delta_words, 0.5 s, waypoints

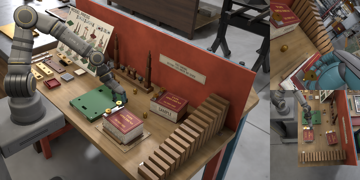R -52 771 934, 2 100 -3, 78 -3 -62, 19, tips 13 24 104, 18 56 105, 3 56 104. Base. Camera 1765, 2 60 80, 100 -3 0

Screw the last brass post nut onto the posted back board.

R right 1 away 1 close 15t502512496i499490497m500498499 B500500500
